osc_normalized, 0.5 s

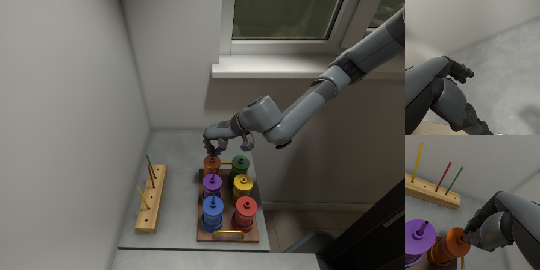R 409 -457 184, 4 -6 -100, 57 -82 7, 0, tips 17 41 124, 24 51 124, 6 53 125, -13 40 64. L 430 84 303, 0 0 -100, -100 0 0, 96, tips 17 13 122, 29 -106 123, 6 -107 125, -18 -107 121. Base. Camera 661 -81 686, -35 -64 -69, -87 49 -1

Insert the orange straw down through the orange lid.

[-0.001, 0.003, -0.064, 0.000, 0.000, 0.000, 1.00, 0.000, 0.000, 0.000, 0.000, 0.000, 0.000, 0.000, 0.000, 0.000, 0.000, 0.000, 0.000, 0.000, 0.000, 0.000, 0.000, 0.000, 0.000, -1.00, 0.000, 0.000, 0.000, 0.000, 0.000, 0.000, 0.000, 0.000, 0.000, 0.000, 0.000, 0.000, 0.000, 0.000, 0.000]
